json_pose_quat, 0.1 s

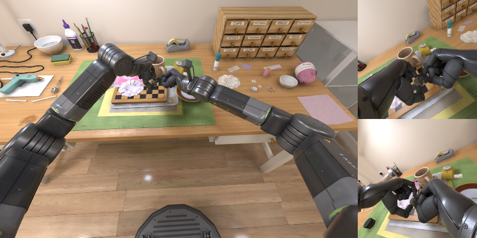R 644 59 112, 10 91 -41, 99 -11 1, 0, tips 21 44 81, 17 48 125, 6 44 74, -10 40 66, -22 39 59. L 649 75 99, 2 -28 -96, -99 13 -6, 15, tips 18 -25 107, 17 -66 109, 6 -43 71, -10 -41 62, -21 -39 56. Camera 149 -4 516, 59 -4 -81, -5 -100 1
{"right": {"position": [0.644, 0.059, 0.112], "rotation": [0.360, -0.624, -0.561, -0.408], "gripper": 0.000, "thumb": [0.021, 0.044, 0.081], "index": [0.017, 0.048, 0.125], "middle": [0.006, 0.044, 0.074], "ring": [-0.010, 0.040, 0.066], "little": [-0.022, 0.039, 0.059]}, "left": {"position": [0.649, 0.075, 0.099], "rotation": [0.084, 0.651, -0.746, 0.112], "gripper": 0.015, "thumb": [0.018, -0.025, 0.107], "index": [0.017, -0.066, 0.109], "middle": [0.006, -0.043, 0.071], "ring": [-0.010, -0.041, 0.062], "little": [-0.021, -0.039, 0.056]}}

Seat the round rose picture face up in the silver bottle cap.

{"right": {"position": [0.643, 0.059, 0.112], "rotation": [0.383, -0.609, -0.545, -0.430], "middle": [0.006, 0.044, 0.075], "ring": [-0.010, 0.040, 0.067], "little": [-0.022, 0.039, 0.060]}, "left": {"position": [0.649, 0.076, 0.100], "rotation": [0.048, 0.654, -0.751, 0.074], "gripper": 0.012, "thumb": [0.017, -0.026, 0.106], "index": [0.018, -0.063, 0.107], "little": [-0.021, -0.039, 0.057]}}
